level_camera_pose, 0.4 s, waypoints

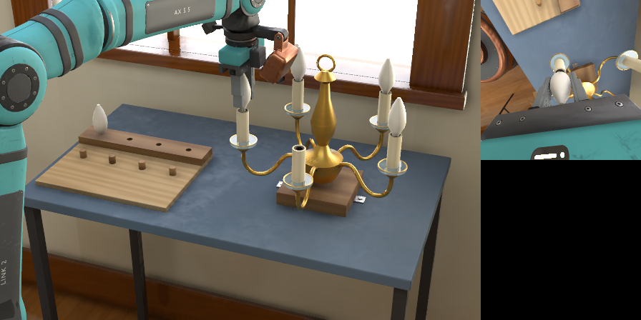R -2 687 1471, 2 100 3, 46 -3 89, 34. Base. Camera 912, -1 49 87, 100 1 0
R499672618502600503546497589034 B500500500

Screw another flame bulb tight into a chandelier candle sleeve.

R499672618503600500600497505031
